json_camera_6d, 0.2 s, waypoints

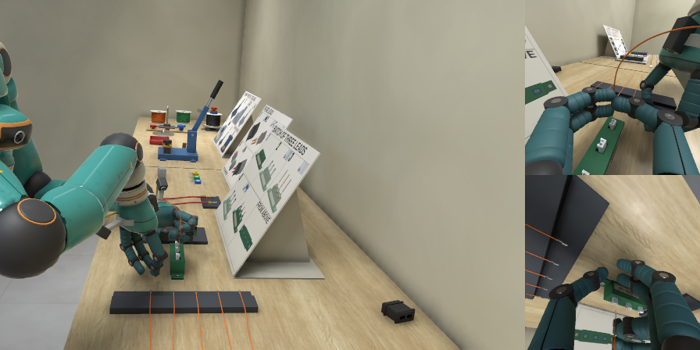R -215 173 985, 12 89 43, -76 -20 62, 11, tips 0 -15 145, 12 14 146, -12 13 146. L -162 121 1027, 54 31 -78, -83 6 -56, 0, tips 0 7 130, 12 -5 131, -12 -5 131. Base. Camera 435, 9 -97 -22
{"right": {"position": [-0.215, 0.173, 0.985], "rotation": [-0.643, 0.400, -0.653, -0.757, -0.203, 0.621], "gripper": 0.011, "thumb": [0.000, -0.015, 0.145], "index": [0.012, 0.014, 0.146], "middle": [-0.012, 0.013, 0.146]}, "left": {"position": [-0.162, 0.121, 1.027], "rotation": [0.125, -0.951, -0.284, -0.830, 0.057, -0.555], "gripper": 0.000, "thumb": [0.000, 0.007, 0.130], "index": [0.012, -0.005, 0.131], "middle": [-0.012, -0.005, 0.131]}, "base": [0.000, 0.000, 0.000]}

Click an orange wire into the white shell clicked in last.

{"right": {"position": [-0.215, 0.173, 0.985], "rotation": [-0.643, 0.400, -0.653, -0.757, -0.203, 0.621], "gripper": 0.011, "thumb": [0.000, -0.014, 0.145], "index": [0.012, 0.014, 0.146], "middle": [-0.012, 0.013, 0.146]}, "left": {"position": [-0.163, 0.125, 1.027], "rotation": [0.092, -0.965, -0.246, -0.830, 0.062, -0.554], "gripper": 0.000, "thumb": [0.000, 0.004, 0.127], "index": [0.012, -0.002, 0.129], "middle": [-0.012, -0.002, 0.130]}, "base": [0.000, 0.000, 0.000]}
